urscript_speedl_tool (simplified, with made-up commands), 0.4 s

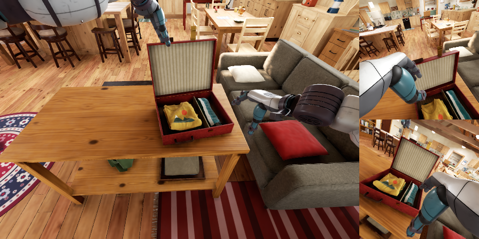R 257 427 448, -20 96 21, -22 -26 94, 119, tips 22 -14 152, 30 130 154, 6 130 155. L -58 213 692, 36 93 10, 23 1 -97, 42, tips 22 -26 153, 30 -89 155, 6 -89 155. Base. Head 0 45. Camera 1450, 0 71 71, 100 0 0

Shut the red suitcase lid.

right: speedl(in_tool([0.000, 0.000, 0.000, 0.00, 0.00, 0.00]), a=5)
right: rq_move(0)
right: set_thumb([0.000, 0.000, 0.000])
right: set_index([0.000, 0.000, 0.000])
right: set_middle([0.000, 0.000, 0.000])
left: speedl(in_tool([0.027, -0.161, 0.017, -0.03, -0.13, -0.01]), a=5)
left: rq_move(164)
left: set_thumb([0.000, 0.000, 0.000])
left: set_index([0.000, 0.000, 0.000])
left: set_middle([0.000, 0.000, 0.000])
set_base([0.000, 0.000, 0.000])
set_head([0.00, 0.00])
